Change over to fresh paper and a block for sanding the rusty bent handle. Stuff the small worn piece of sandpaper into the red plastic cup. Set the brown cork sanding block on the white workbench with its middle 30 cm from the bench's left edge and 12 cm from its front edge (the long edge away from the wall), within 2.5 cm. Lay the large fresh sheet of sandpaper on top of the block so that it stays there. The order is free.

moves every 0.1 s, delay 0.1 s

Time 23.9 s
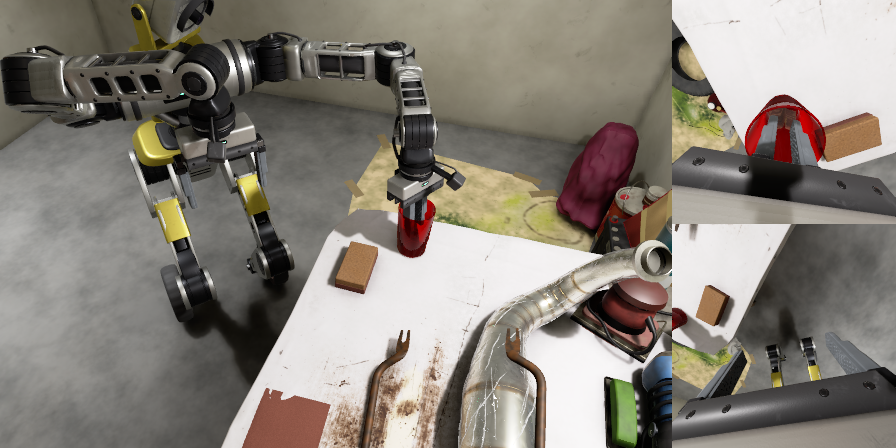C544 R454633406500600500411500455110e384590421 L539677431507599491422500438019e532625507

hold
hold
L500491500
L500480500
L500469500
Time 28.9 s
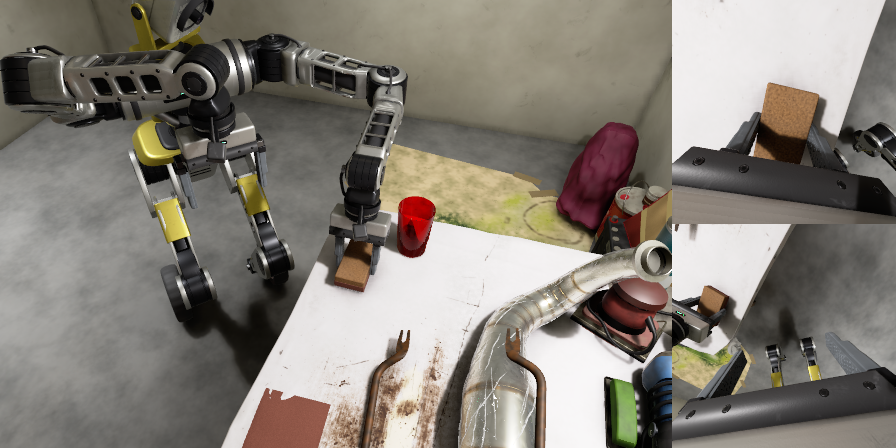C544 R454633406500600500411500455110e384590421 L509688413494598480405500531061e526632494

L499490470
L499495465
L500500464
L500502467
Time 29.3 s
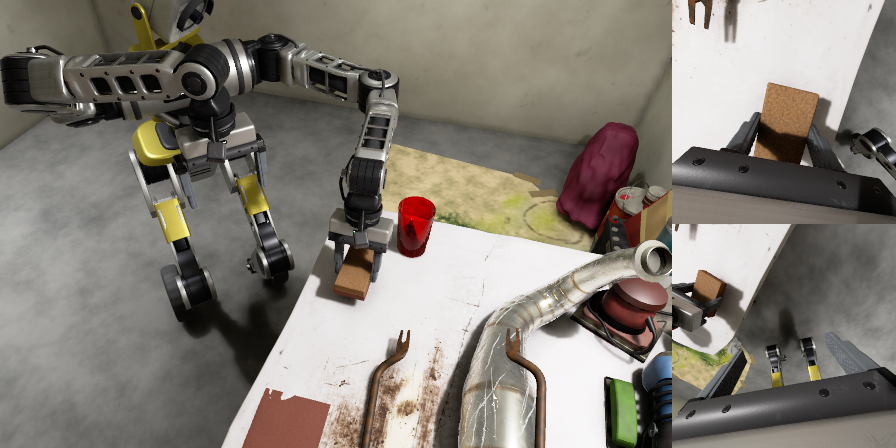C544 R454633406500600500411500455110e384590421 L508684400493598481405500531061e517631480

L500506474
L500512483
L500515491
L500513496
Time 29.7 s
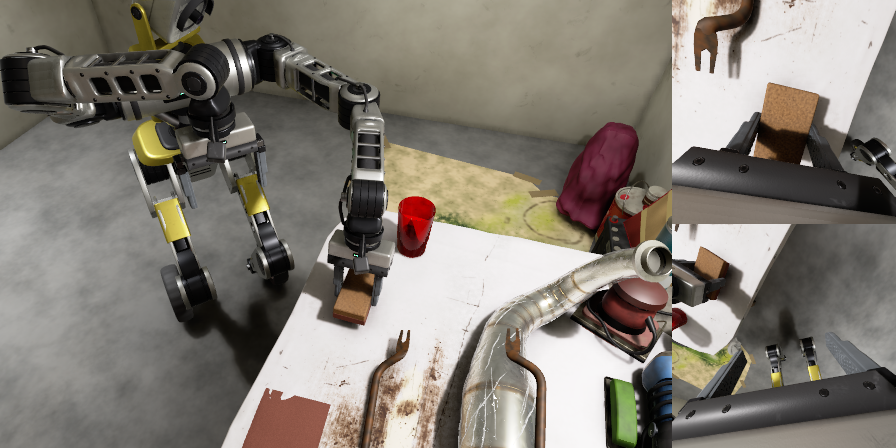C544 R454633406500600500411500455110e384590421 L508688390494598481405500531061e509633473

L500509499
L500505500
hold
hold
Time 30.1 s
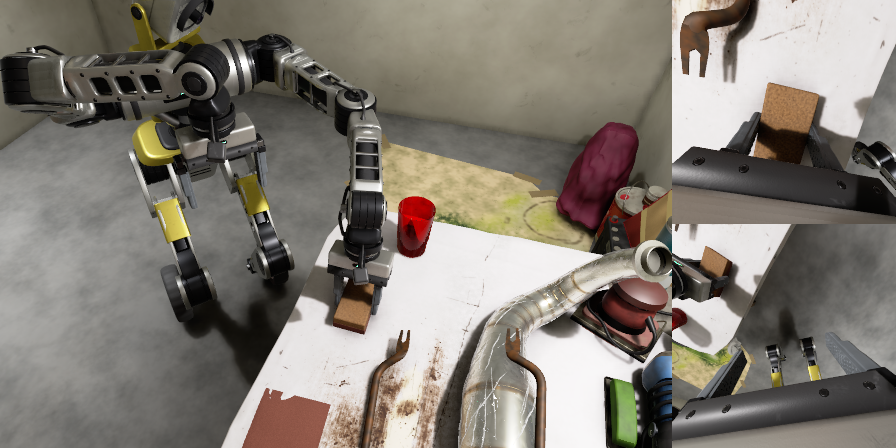C544 R454633406500600500411500455110e384590421 L508691389494598480405500531061e509635472

hold
L500500500500500501525
hold
hold
L499500501
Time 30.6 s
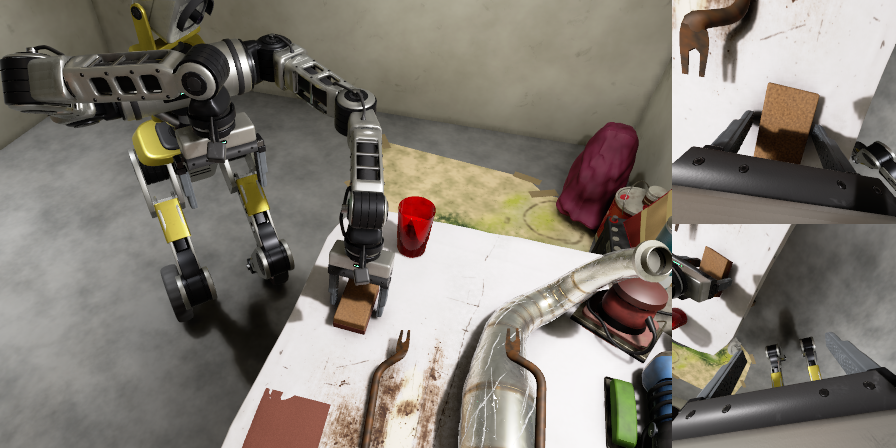C544 R454633406500600500411500455110e384590421 L508691389493598480405499531086e509635472

L500497501
L501490502
L501481504
L502473506
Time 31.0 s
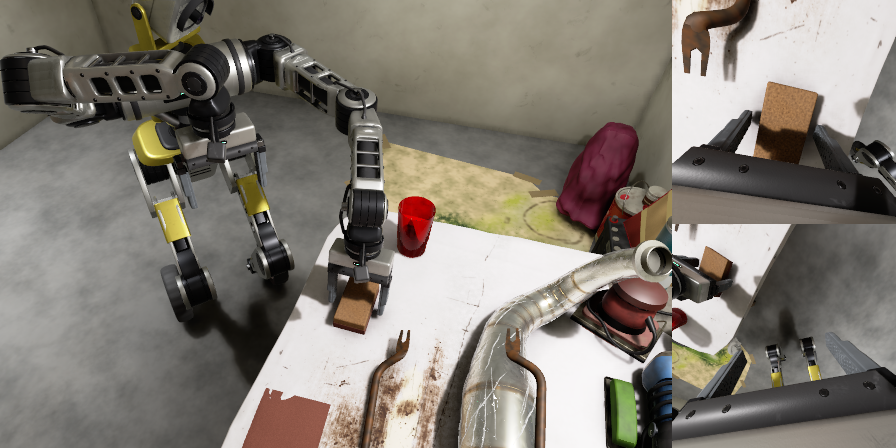C544 R454633406500600500411500455110e384590421 L508688390493598480405499531086e510633473

L502472506
L502477504
L501487503
L500495501
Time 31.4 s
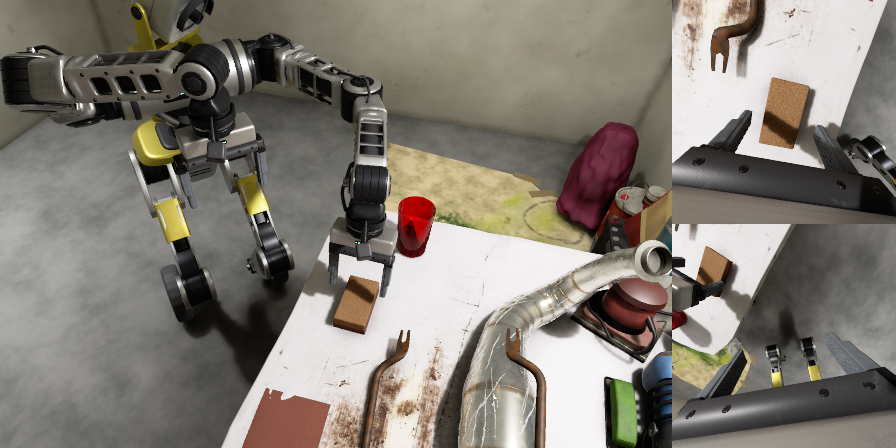C544 R454633406500600500411500455110e384590421 L509678392493598480405500531086e512628475

hold
hold
hold
R503505492498509498500 L502488505
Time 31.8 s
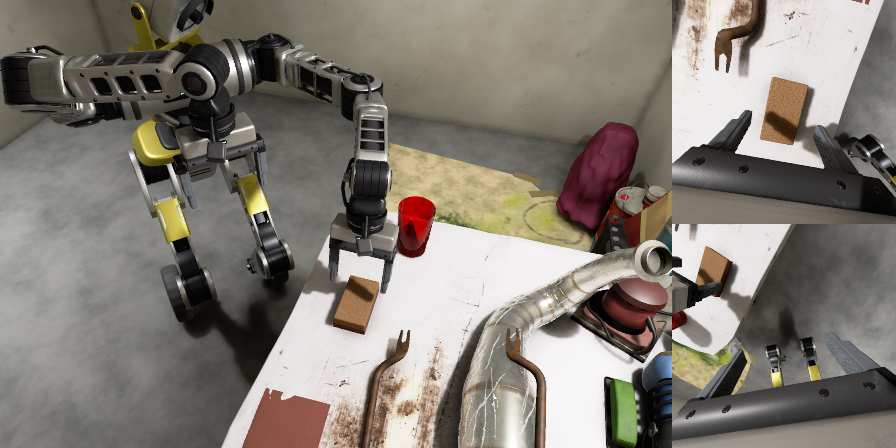C544 R454633406500600500411500455110e384590421 L509677392493598480405499531086e512628475

R507510483496518496495 L504475511
R509512477495524494500 L506467518499498500500
R510513475494526493496 L507468524499497500506
R510515472494529491500 L510473533499494499500e523485533
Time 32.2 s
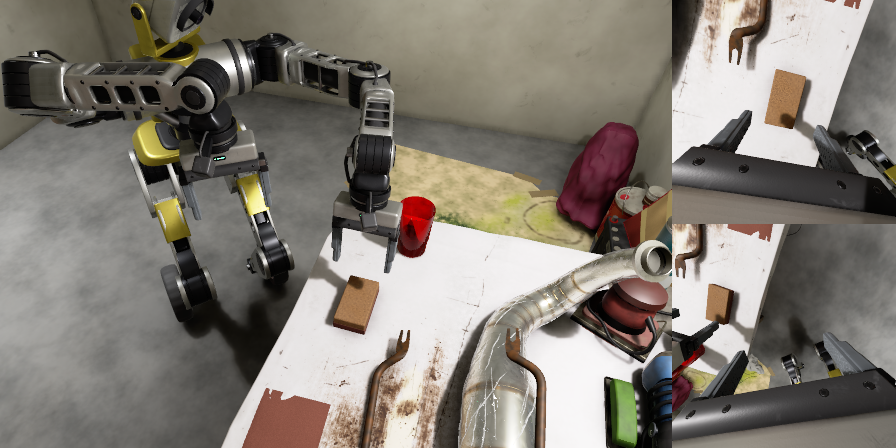C544 R457638397507599492401505486102e384592420 L512665400494598479404500528088e518622483

R511515470494531489497 L512480540498492499509
R511516468494534488500 L513486544498491500500
R511517466495535486496e501503498 L514489544498490501504
R510517464496536484500 L513491544497490500500
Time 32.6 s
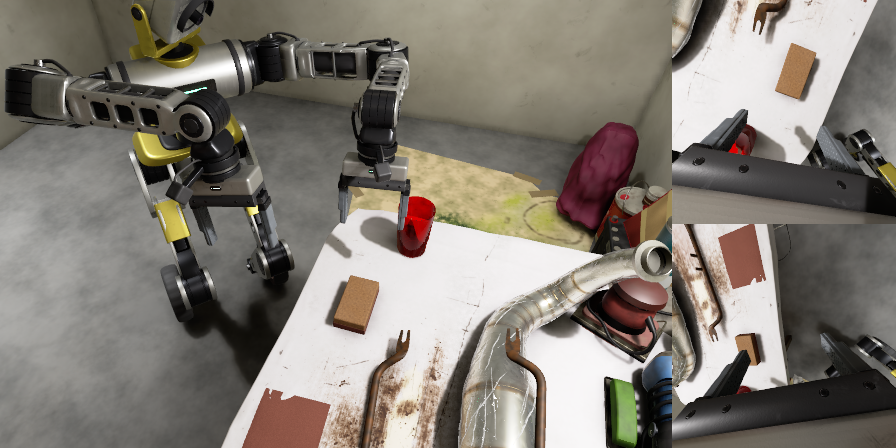C544 R462645383517596478409523534095e385594418 L517658418498597475401502515101e529619502

R510516464496536482495 L513490544497490500504
R509517464496536481500 L512491541498491500500
R508518464497536479496 L512492538498492500503
R508517465499535477500 L511493534498493500500
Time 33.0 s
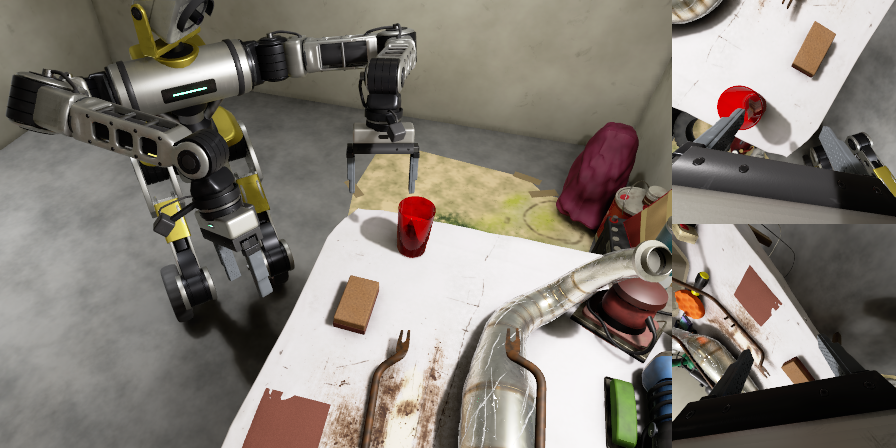C544 R466653367526588461450547573086e385598417 L522653436502595470400503501108e534620521

R507516467500534476496 L509494529499493500500
R506516469500532475500e499515492 L507494524499494500500
R505516471501529474496e497518490 L506495520499496500500
R504516474502526474500e495520490 L503498511500498500500
